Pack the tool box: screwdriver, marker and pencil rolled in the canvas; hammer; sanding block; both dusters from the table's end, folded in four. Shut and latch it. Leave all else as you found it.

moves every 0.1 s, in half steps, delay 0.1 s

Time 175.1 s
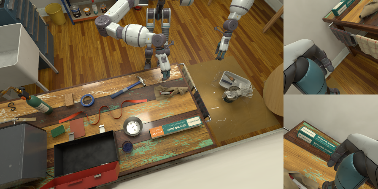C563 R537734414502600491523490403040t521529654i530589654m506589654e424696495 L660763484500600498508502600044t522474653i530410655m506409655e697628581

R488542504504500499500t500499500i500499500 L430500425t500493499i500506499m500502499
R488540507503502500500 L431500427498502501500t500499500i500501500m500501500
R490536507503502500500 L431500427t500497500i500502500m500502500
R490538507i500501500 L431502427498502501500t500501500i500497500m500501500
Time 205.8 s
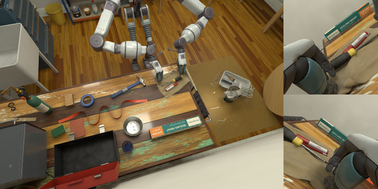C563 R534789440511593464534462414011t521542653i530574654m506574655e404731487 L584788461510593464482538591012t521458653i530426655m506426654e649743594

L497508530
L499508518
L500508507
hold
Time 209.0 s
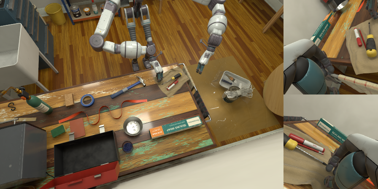C563 R534788440511593464534462414012t522542653i530574654m506574655e404731487 L620767452504599484548512587040t521472653i530412655m506412654e660710592

R481506515e482494503 L461498522504484502500
R475506519 L451496528504480502500i500498500m500498500
R475506519 L449496526504480502500
R475506519t498493501 L451496525505480504500e502496506
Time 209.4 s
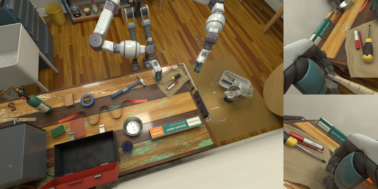C563 R531788443511593464534462414012t523542653i530574654m506574655e400730488 L613766457505599487537511592045t521475653i530409655m506410654e661709595

R475506517 L454498525505480504500e501494502
R475506517t497493501 L454498525505480504500
R476506518t496493502 L452498526505480504500
R477504520 L454498525505480504500
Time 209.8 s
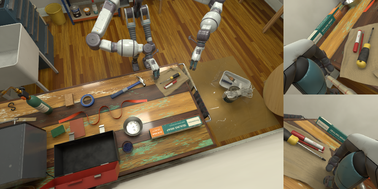C563 R526789447511593464534462414012t523542653i530574654m506574655e395730490 L602766463504600491522508597045t521475653i530409655m506409654e661709595

R480506523 L454498525505480504500
R483506523 L452498526505480504500
R483506523e486496505 L452498526507482502500
R481506522 L454498525507482502500
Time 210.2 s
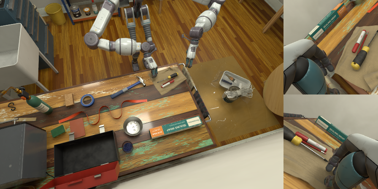C563 R522788452511593464534462414011t521542653i530574654m506574655e391730492 L592765469502600495507505600045t521475653i530409655m506409654e660711592

R483506523 L454498525505480504500
R484506525 L452498526505480504500
R484506522 L455498524504482502500e491504474
R488506514 L473498513503488500500
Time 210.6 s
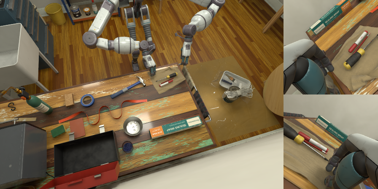C563 R519788457511593464534462414011t521542653i530574654m506574655e388730494 L582764475500600499492501600045t521475653i530409655m506409654e658713588

L490498503503496500500
Rt499492501 L500502500
hold
hold
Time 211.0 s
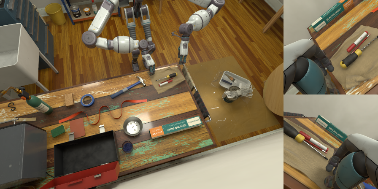C563 R518788457511593464534462414012t521542653i530574654m506574655e388730494 L580764477500600500488500599045t521475653i530409655m506409654e658713587

Rt500492501
R500500503497500500500 L493504498493500498500t500496500i500503500m500504500
R501490502492498499500 L482512493484500495500t500493500i500507500m500507500
R502482503489498499500 L476518491474500492500t500490500i500510500m500510500
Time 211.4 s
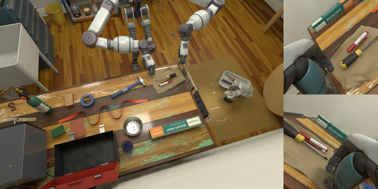C563 R518788458511592462534461415016t521538653i530574654m506574655e387730495 L579765476501600496488504599041t521473653i530411655m506412654e657715587

R503476500488498497500t501501500 L476520491471498492500t500489500i500511500m500510500
R504480499488498497500t501506499 L474520492471498492500t500490500i500507500m500505500
R506492495488498497500t501507499e502502499 L474520492471498492500t500497500i500505500m500505500e489534499
R507500492488498497500 L473520491471500492500t500497500i500504500m500504500
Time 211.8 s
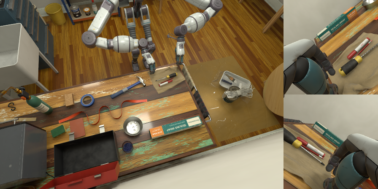C563 R519784457514588454535453419015t521538653i530574654m506574655e387731495 L573769473507597476488525596018t521460653i530423655m506422655e655722587

R508502491489498499500 L473522491471500492500t500497499i500503499m500502499
R508502491489498499500 L473522491471498492500t501487496i500509497m500504498
R508500491488498497500 L474522492471498492500t500499500i500501500m500501500
R507502492488498497500 L474522492473498491500t501496499i500503500m500502500
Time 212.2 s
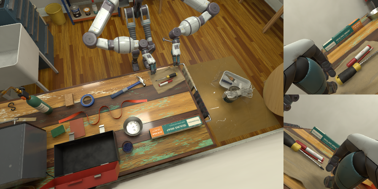C563 R521784455515583447535445424012t522541653i530574654m506574655e388733495 L568773470512589456489545588004t522453651i530430653m506426653e652733587

R507502492489498499500 L474522489473498491500t501490497i500507498m501504499e478546494
R505506494492498499500 L479526489478500494500t500503501i500499500m500500501
R504512495 L491534489488500497500t499508503i500494502m500498501
R500516497 L500538490
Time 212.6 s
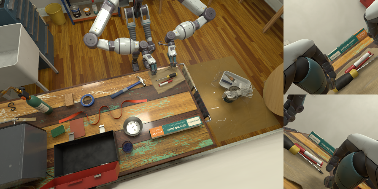C563 R522784453517579441535439429012t522541653i530574654m506574655e389735496 L563777467517579441491560579003t522452651i530430653m506428654e647741586

R500514497 L500538490500500500500i500497501
R500514497e503502498 L500538490t500501500e492514496
R500516497e505502496 L500538490e491512494
R498512504 L499530498e494510499
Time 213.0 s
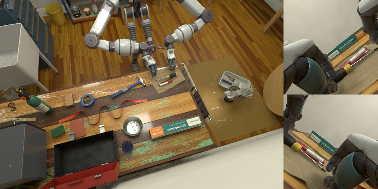C563 R522788453517579441535439429012t522541653i530574654m506574655e390736496 L563786465517579441491561579012t521458653i530426655m506426654e645745586

R495506516 L494514512e498506507
R492504526 L491506524e501504512
R492502529t500497501 L492504529t500504501e501504512
R492502529 L492502529t500505501
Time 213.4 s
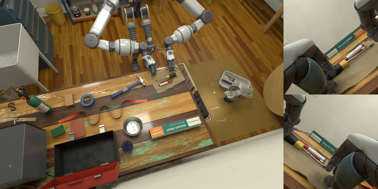C563 R521788456517579441535439429009t522544652i530574654m506574655e388736497 L562788468517579441491561579008t521454652i530426655m506426654e645746588

R492502526t499496501 L491502527t500507502
R492502526t499495501 L493502528
R491502527 L492502529t500508502
R491502527t500494502e495502504 L492504529
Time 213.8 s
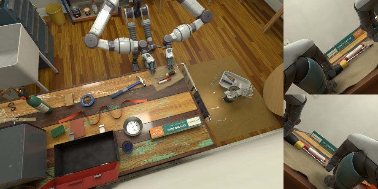C563 R519788462518579441535439429010t521544652i530574654m506574655e387738499 L560788474517579441491561579009t521455653i530426655m506426654e646747591

R491502527e498502504 L492504529t501508502
R492504526t500494502e498506507 L493504528t501509502
R492504526t500494501e495506506 L493504528
R494504522 L493504523t500509502
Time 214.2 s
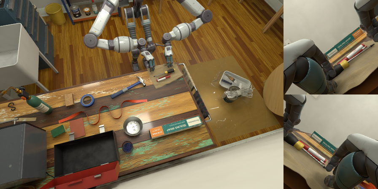C563 R518788468518579441535439429009t521544653i530574654m506574655e386739500 L558788480517579440491561578010t522456653i530426655m506426654e646747593

R497504512t500492501 Lt500510502
Rt500492502 L500506503
hold
Rt500492502 Lt499510502
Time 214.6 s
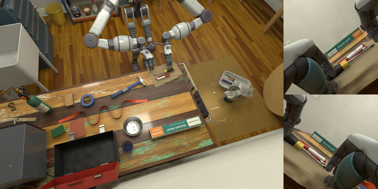C563 R517788470518579441535439429010t521543653i530574654m506574655e385739500 L558788482517579440491561578011t522457653i530426655m506426654e646748594

hold
Rt500491502 Lt499511502
hold
R500502500t500489502i500502501m500502500 L501504502t499513502i500498500m500498500
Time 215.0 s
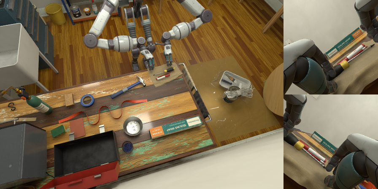C563 R517788470518579441535439429010t521543653i530574654m506574655e385739500 L558788482517579441491561578011t522457653i530426655m506426654e646748594

R500490500t500484501i500506500m500505499 L501490502t499517501i500495500m500495500e504490495
R500476500t501480501i500509500m500508499 L500478500t499522501i500492500m500491500e507486492
R502468499t501482500m500507500 L500470500t500519500i500493500e505486494
R500468503t500500499i500501500m500501500 L499468506t500504500i500499500m500499500e503490498
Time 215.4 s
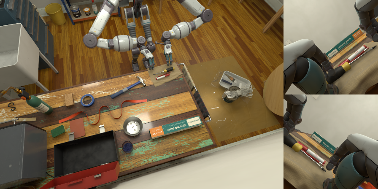C563 R517785470518579441535439429034t522527654i530581654m506581654e385737499 L558785482517579441491561579035t521474654i530419655m506419654e647746593

R492482519494500499500t499506499i500501500m500502500 L494480522496500498500t500493499i500498500m500499500e503498508
R485496537492500499500t499505499i500505500m500505500 L486496538493500498500t500493499i500495500m500495500e501510517
R481502545493500498500t500498500i500509500m500509500 L484504545493500498500t500500499i500491500m500491500e497516522
R481504545493500498500t500494500i500509500m500509500 L484504545492500499500t500505500i500491500m500490500e497516522
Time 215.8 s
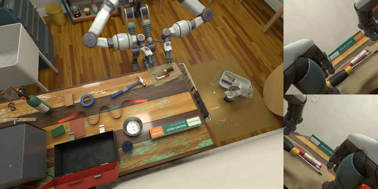C563 R515781475518577438535437431036t521529653i530585655m506585654e383739501 L556781488518577438492563577037t521472653i530415655m506415654e647747596

R483504543492500499500i500506500 L486504544492500499500m500494500e494516522
R483504543492500499500 L486504544492500496500e494516522
R483504543492500496500 L484504545492500496500e493516520
R483506541493500498500t500499500 L486504541493500498500
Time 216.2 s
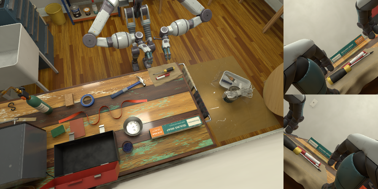C563 R511782485519573434534432435049t521524653i530593655m506593654e381742505 L553782497519572434493568573049t521477653i530407655m506407654e646750601

R491502524 L490502523
L498502507
hold
hold
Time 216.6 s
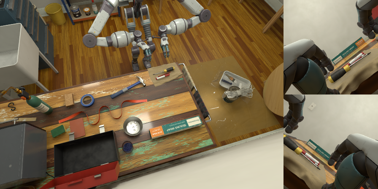C563 R509782489520571432533430437049t521523653i530593655m506593654e380744507 L551782502519571432494570571049t521477653i530407655m506407654e646751602

hold
hold
R501500502
hold
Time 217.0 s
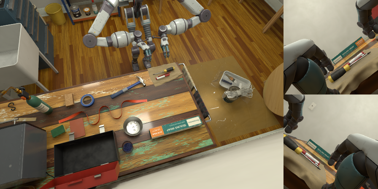C563 R509782489520571432533430437049t521523653i530593655m506593654e381744506 L551782502519571432494570571049t521477653i530407655m506407654e646751602

hold
hold
hold
R502498496 L503496498503500500500t501498500i500501500
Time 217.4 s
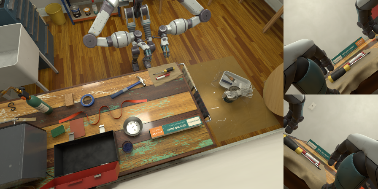C563 R510782489520571432533430437049t521523653i530593655m506593654e381744506 L551782502519571432493570571049t521477653i530407655m506407654e646751602

R509482473512500503500t500504500i500496500m500496500e505474481 L514482479511498504500t501495500i500505500m500504500
R518466448523500507500t500505500i500495500m500495500e510454467 L527466459522498509500t501495500i500503500m500501500
R524456436529500508500t500505500i500495500m500495500e511442461 L534458452527498509500t501485497i500509498m500504499
R526458435529500508500t501500500i500499500m501500500e514444462 L535458450530498510500t500499500i500501500m500502500
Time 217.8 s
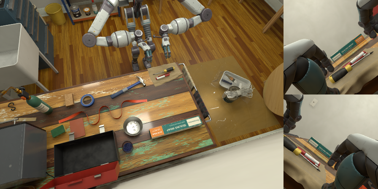C563 R512778482517579441536439429042t521527653i530589655m506589654e382736501 L555777496517578440490562578041t522472653i530411655m506409654e649744598

R527470434529500508500t501508499i500495499m500498500e519450465 L534470446527498509500t500495499i500505499m500503499
R526486429529500508500t500501500i500499500m500499500e521456469 L537484439527500509500t499506502i500497501m500501501
R528492425526500508500t500501500i500499500m500499500e523458470 L539492435527500509500t499505501
R527494424526500508500t500511498i500492499m500496499e524462472 L540494434527498509500
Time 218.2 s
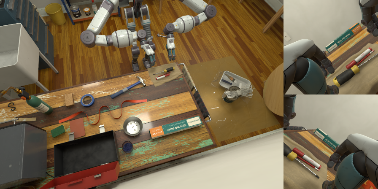C563 R518773468512590459539458418035t522531653i530586654m506587654e387726493 L563773484512590459486543589036t522469653i530414654m506412654e652733590

R527494424526500508500t499500500i500500501m500499500e528464471 L540494437524498509500t500502500
R528496425526500505500i500502501e532468473 L538496438524498509500
R528500425524500505500t500494501e535476476 L535502438522498509500
R527510424519500505500e536484478 L529512440520498507500
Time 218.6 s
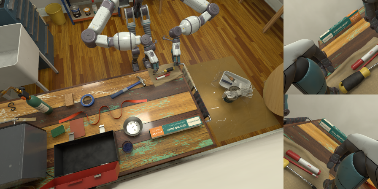C563 R524772452507597477540476412033t521532653i530585655m506586654e394719487 L571772471507597477482524595040t521472653i530412655m506412655e652727582

R526518422519500505500e541488478 L528518441519498505500
R526518422519500505500e543490480 L528518441518498507500
R525518421518500504500e545490480 L528518441518498507500
R524518429515500503500e544494482 L525518448516500505500
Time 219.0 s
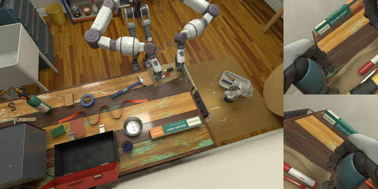C563 R530776435502600492541492409035t522530653i530586655m506586654e404716482 L576776459502600492480508598040t521472653i530412655m506412655e649725573

R514512456510500503500 L516508468510500503500
L507502490
L500496500
hold
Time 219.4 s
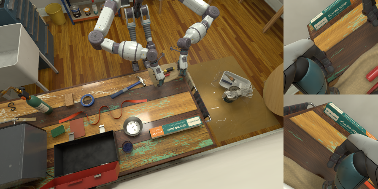C563 R532778428500600499542499409035t522530653i530586655m506586654e408716480 L579778453500600499480501598040t521472653i530412655m506412655e648725570

hold
hold
R500504497 L500504497
hold
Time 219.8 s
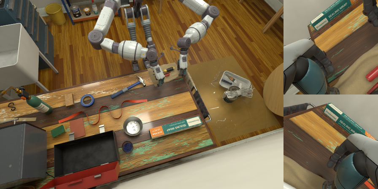C563 R532778428501600499541498409035t522530653i530586655m506586654e408716481 L579778453500600498480502598040t521472653i530412655m506412655e648725570

R499502498
L500500500
hold
hold
R501514502 L502516499500498500500t500496500i500504500m500504500
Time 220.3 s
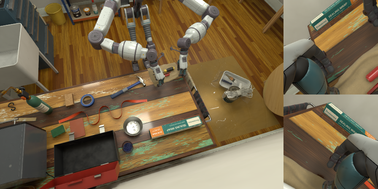C563 R532779428500600498541498409035t522530653i530586655m506586654e408716481 L579778453501600498480502598040t521472653i530412655m506412655e647725570

R500528503 L504530495500496500500t501491499i500506499m500504499
R500536503 L504536495500496500500t500498500i500502500m500502500
R498534501 L504532495500496500500t500497499i500502499m500502499
R500530503 L502528496t499501500i500500501m500501500
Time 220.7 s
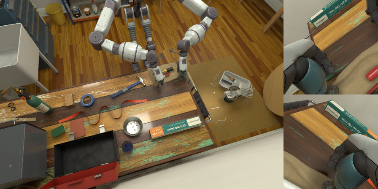C563 R532785428500600499541499409035t522530653i530586655m506586654e408720482 L580785452500600499477502597031t522467653i530416654m506415654e646728570

R500524500 L502522499e498504501
R500522500 L501520502e500502503
R500520500 L501518502i500500499e500504503
R500512500 L500514500i500500499
